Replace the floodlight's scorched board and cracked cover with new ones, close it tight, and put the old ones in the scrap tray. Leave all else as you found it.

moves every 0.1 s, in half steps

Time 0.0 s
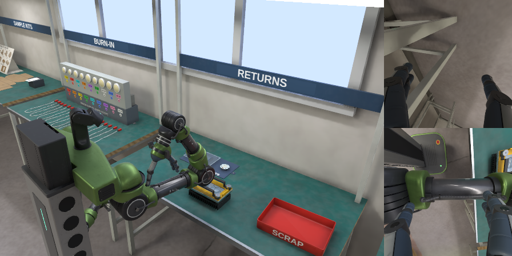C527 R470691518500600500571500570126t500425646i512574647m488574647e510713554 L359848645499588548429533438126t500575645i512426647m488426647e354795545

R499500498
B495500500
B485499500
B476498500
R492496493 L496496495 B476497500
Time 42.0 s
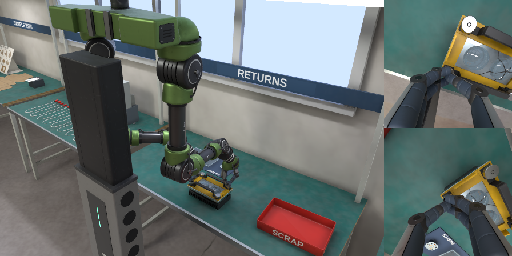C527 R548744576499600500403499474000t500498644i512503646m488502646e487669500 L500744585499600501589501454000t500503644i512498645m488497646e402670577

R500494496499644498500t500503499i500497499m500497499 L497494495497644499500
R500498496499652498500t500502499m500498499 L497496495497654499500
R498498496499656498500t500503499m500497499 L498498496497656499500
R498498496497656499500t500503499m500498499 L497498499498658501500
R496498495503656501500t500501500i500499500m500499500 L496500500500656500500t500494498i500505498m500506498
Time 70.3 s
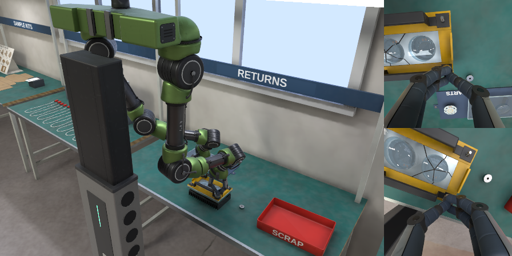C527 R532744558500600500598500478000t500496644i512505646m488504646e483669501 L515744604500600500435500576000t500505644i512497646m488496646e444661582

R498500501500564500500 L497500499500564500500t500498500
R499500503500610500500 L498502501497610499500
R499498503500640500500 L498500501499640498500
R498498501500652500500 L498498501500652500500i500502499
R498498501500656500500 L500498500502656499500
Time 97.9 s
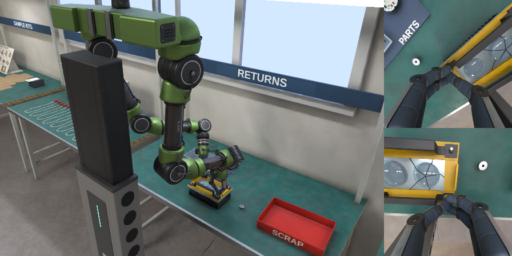C527 R532743558500600499579499439000t500497643i512505646m488503645e480668498 L515743603500600500504500400000t500504644i512497646m488496646e437663590

R498498501502656499500
R500498500502654499500
R500498500502622499500 Lt500501500
R500496500 Li500499500
Rm500501501
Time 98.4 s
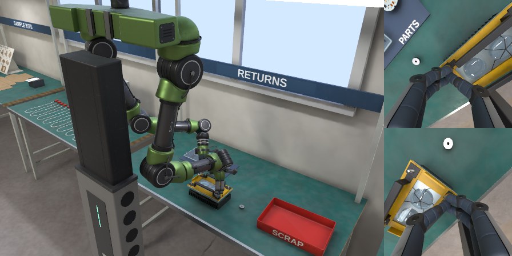C527 R532743558499600500505500400000t500496643i512505646m488503645e468665489 L515743603500600500504500400000t500504644i512497646m488496646e437663590

R499496498501506497500
R497498499
hold
Lm500501500
hold
Rt500498500 Lt500501500
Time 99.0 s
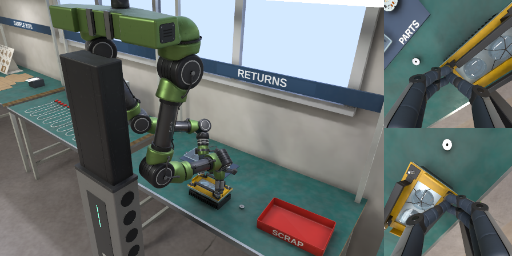C527 R532743558500600500504500400000t500496643i512505645m488504646e468665488 L515743603500600500504500400000t500504644i512496646m488496646e437663590

R497498499t500492501i500505501m500508501 L499498498t500507501i500493501m500495500
R496500497t500482502i500514501m500518501 Lt500517502i500483502m500485501
R496506497t500478502i500518501m500522501 L500504500t500522501i500478501m500480501
R496514497 L500512500
R497520499i500509500m500509500 L498520501t500509500i500491500
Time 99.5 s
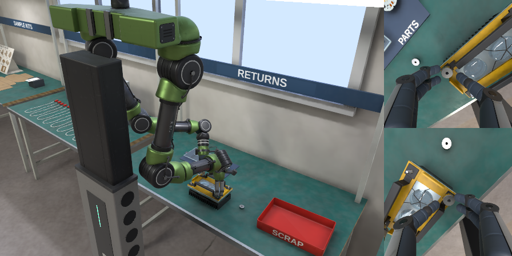C527 R532744558500600500504500400032t500474645i512522647m488525647e468665488 L515744603500600500504500400032t500526645i512476647m488478647e437663590

R498522501t500498500 L497522499t500502500i500497500
R498520501 L497520499
R497516499m500499500 L499516498
L499510498502502499500
R499504498t500501500 Lt500499500i500501499
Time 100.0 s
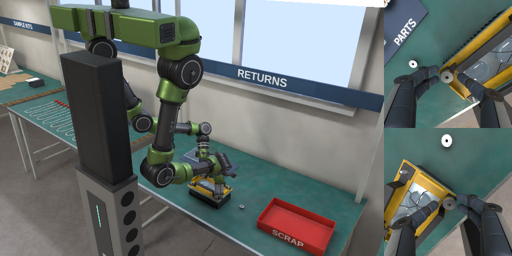C527 R532748558500600500504500400035t500473645i512525646m488525647e469665489 L515748603500600500504500400034t500527645i512475647m488476647e439663591

hold
Rt500501500 L497500499500500500500
hold
Ri500499500m500498500 Lm500502499
Rt500509500i500491500m500490500 L498498501t500491500i500508500m500510499
Rt500502500i500499500m500498500 Lt500489501i500511501m500511500
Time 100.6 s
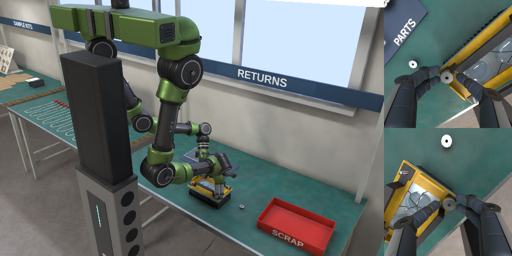C527 R532748558500600500504500400026t500478645i512521647m488521647e469665489 L515748603500600500504500400025t500522645i512479646m488481646e439662591

Rt500505499i500496499m500496499 Lt500499500i500500501m500501500
Rt500505500i500495500m500494500 Lt500498498i500501499m500502499
Rt500504500i500496500m500494500 Lt500494497i500502498m500505498
Rt500504500i500496500m500495500 Lt500491496i500506497m500508497
Rt500502499i500499499m500498499
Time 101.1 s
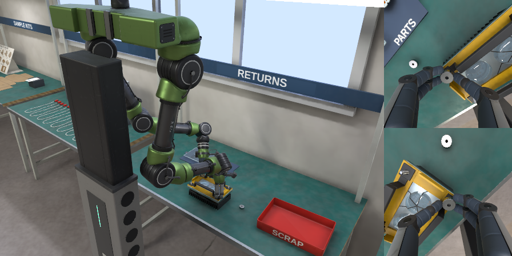C527 R532748558500600500504500400019t500481646i512518647m488517647e469665489 L515748603500600500504500400017t500517644i512484645m488482646e439662591

Rt500506498i500496499m500495498 Lt500492498i500505499m500509497
Rt500510496i500493497m500492496 Lt500495499i500503500m500508498
Ri500492497m500492497 Lt500496499i500502500m500507498
R498498501t500510496i500492497m500492497
R498494501 L497496499
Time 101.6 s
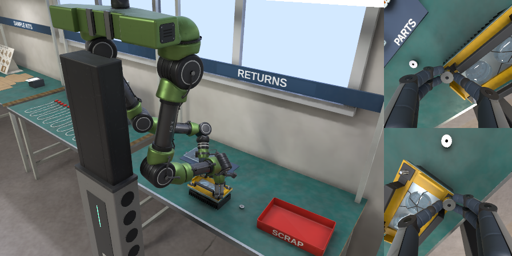C527 R532748558500600500504500400016t500483644i512517646m488516646e469665489 L515748603500600500504500400017t500518644i512484645m488483646e439662591

R498492501t500509497 L497492499t500495499
R498490501 L497490499
R498492501
hold
L498496501
hold
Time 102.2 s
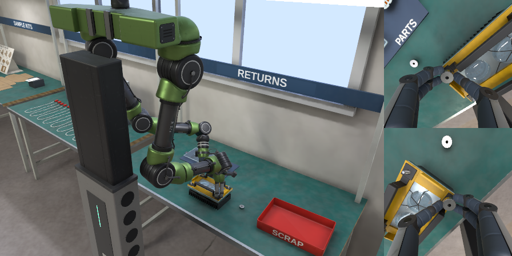C527 R532746558500600500504500400016t500483644i512517646m488516646e469665489 L515746603500600500504500400017t500518645i512484645m488483646e438663590

hold
hold
R497492499 L497492499
R497486499 L497484499
R497480499 L497472499
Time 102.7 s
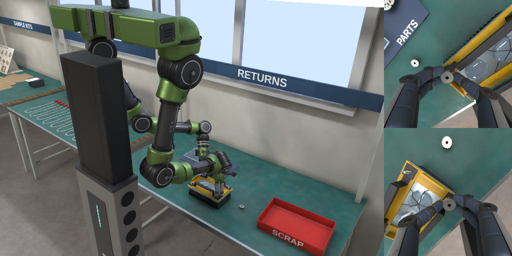C527 R532745558500600500504500400016t500483644i512517646m488516646e468665488 L515745603500600500504500400017t500518645i512484645m488483646e438663590

R499474498 L497462504500498500500
R501464497 L488456526500486500500
R508456489500502500500 L474460552500470500500
R527462472500514500500 L455474588500444500500
R548480456500526500500 L445486612500422500500
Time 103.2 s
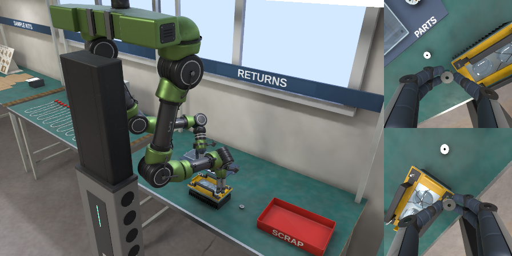C527 R535738556500600500500500400016t500483644i512517646m488516646e466665488 L511738613500600500523500403017t500518645i512484645m488483646e433665591

R560516445499534498500 L436498632500408500500
R561550447499532498500 L436508636500404500500t500494498i500503499m500508498
R543584460499524498500 L442538620500416500500t500493498i500504499m500509498
R522602476 L455572596500434500500t500491497i500505499m500509497
R506604490 L470606558502460499500m500510497
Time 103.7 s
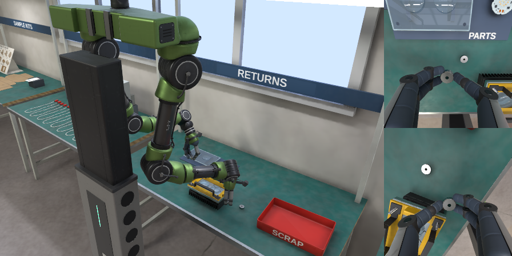C527 R544751548500600500482500402016t500483645i512517646m488516646e467666495 L500745637500600499574499432016t500517645i512485646m488483647e424666594

R500592496 L485620529t500491497
R499572498 L494612507i500505498
R499554498 L497590499
R500538500 L498562496
R499526498 L498540496
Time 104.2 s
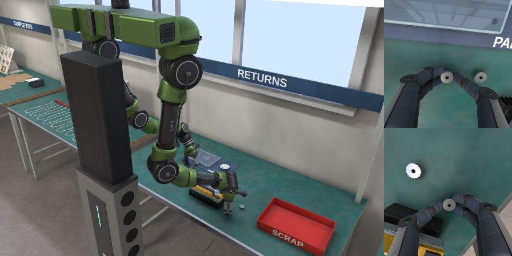C527 R544765548500600500482500402016t500483644i512517646m488516646e472667498 L498765639500600500577499436016t500517645i512485645m488483647e431663601

hold
Lt500494498i500502499m500508497
hold
L497500499
Li500503499
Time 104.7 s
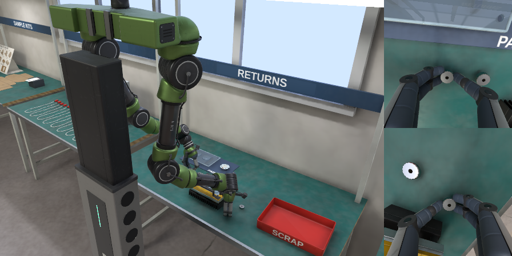C527 R544766547501600500482500402016t500483644i512517646m488516646e473667498 L498766639500600500577500436016t500517645i512484645m488483646e432662602

hold
Rt500504499i500496499m500496499 Lt500497499i500502500m500504499
Rt500501500i500499500m500499500 Lt500499500i500499500m500500501
Rt500499500i500502500m500502500 L499500498t500501500i500498500m500498500
Rt500497500i500503500m500503500 Lt500502500i500497500m500497500
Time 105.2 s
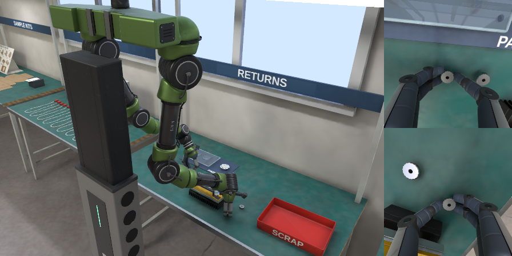C527 R544766547501600500482500402020t500482645i512519646m488518647e473667498 L499766639500600500577500436019t500519645i512483646m488482647e432662602

Rt500496500i500504500m500504500 Lt500503500i500496500m500495500
Lt500503500
Rm500503500 Lt500503500m500495501
Rt500498500 Lt500503500
Rt500498500m500502500 Lm500496501
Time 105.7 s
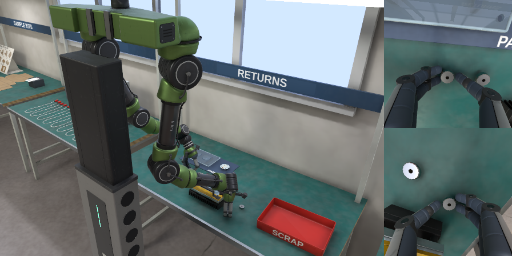C527 R544766548501600500482500402028t500477645i512522646m488522647e473667498 L499766639500600500577500436026t500523645i512480646m488480646e432662602

Lt500501500m500495501
R497484499 L497482499
R497456499 L498452501t500499500m500495501
R497416499 L498410501500500500500i500499500m500498500
R497382499 L499372498t500501500i500498500m500501499
R496368506500490500500 L501360478i500498501m500502500
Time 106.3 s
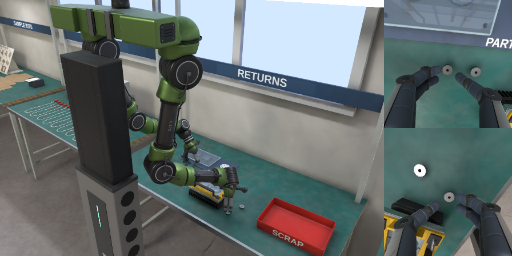C527 R544755548501600500482500402029t500476645i512522646m488523647e469666496 L499755640501600500577499436028t500523645i512479646m488476647e426665597

R496374520500474500500 L506370442i500498501m500501500
R496400537498444501500 L513404401
R495436551498410501500 L518444365
R494468558499384503500 L522476344
R494490562501372502500 L524494336
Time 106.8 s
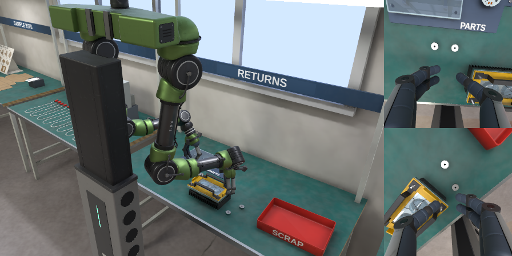C527 R543737555501600499525499403029t500476645i512522646m488523647e473667497 L501736620500600500577500436030t500524645i512477647m488477647e416669584

R494506558501384502500 L520506354
R493520550501412502500 L514520385
R492526535501446502500 L506526424
R495522522501472502500 L504524456
R496512511501486502500 L501514478
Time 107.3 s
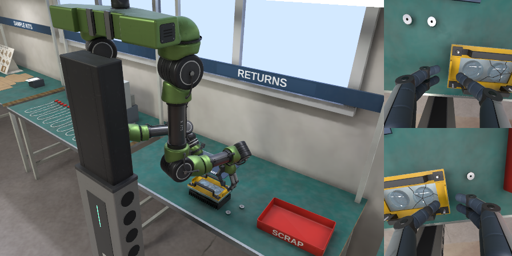C527 R542740564500600500575500434029t500476645i512522646m488523647e486669503 L505740598500600500577500436030t500524645i512477647m488477647e411669579

R498506505 L499506489
L500502496
hold
hold
hold
